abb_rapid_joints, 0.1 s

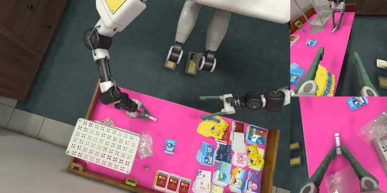R joints 86 38 -60 80 -59 -5 -150, 632 -183 21, 8 57 -82, 99 -15 0, 17. L joints 60 53 -48 121 -35 -13 -152, 506 121 130, 29 -76 -58, -95 -18 -24, 103. Torso joints 155. Camera 709 -170 1080, -18 -5 -98, -28 96 0
T_ROB_R: MoveAbsJ [85.9,37.9,-59.8,79.6,-59.4,-4.6,-149.9], vmax, fine, tool0;
T_ROB_R: g_MoveTo 17.0;
T_ROB_L: MoveAbsJ [60.4,53.3,-48.5,121.2,-35.4,-12.7,-151.8], vmax, fine, tool0;
T_ROB_L: g_MoveTo 102.9;
Set_torso [155.4];

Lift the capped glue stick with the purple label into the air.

T_ROB_R: MoveAbsJ [86.0,38.1,-59.5,80.2,-59.9,-4.7,-148.6], vmax, fine, tool0;
T_ROB_R: g_MoveTo 1.2;
T_ROB_L: MoveAbsJ [60.5,53.1,-48.5,121.3,-35.4,-13.0,-151.9], vmax, fine, tool0;
